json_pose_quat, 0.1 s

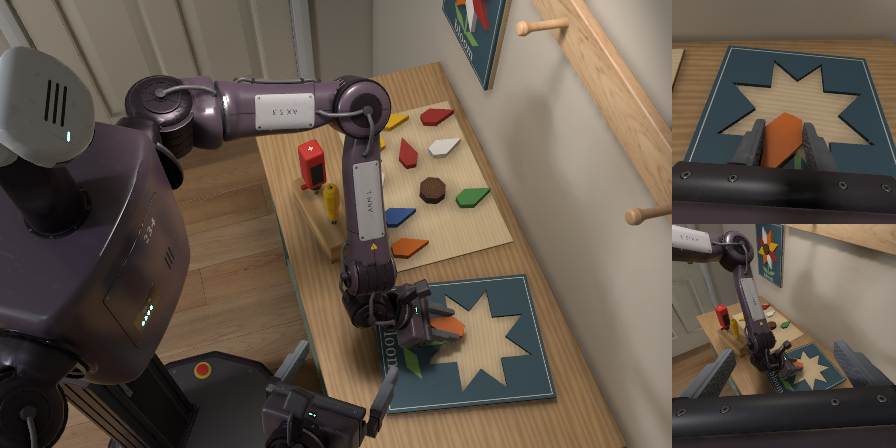R 424 -54 487, 14 91 -39, 99 -10 14, 110. L 546 223 54, 74 27 -62, 34 -94 0, 41. Base. Camera 525 -348 1340, -17 49 -86, 96 26 -4
{"right": {"position": [0.424, -0.054, 0.487], "rotation": [0.328, -0.591, -0.587, -0.445], "gripper": 0.110}, "left": {"position": [0.546, 0.223, 0.054], "rotation": [0.075, -0.885, -0.156, -0.432], "gripper": 0.041}, "base": [0.000, 0.000, 0.000]}

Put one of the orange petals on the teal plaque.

{"right": {"rotation": [0.327, -0.591, -0.588, -0.445]}, "left": {"position": [0.546, 0.223, 0.049], "gripper": 0.031}}
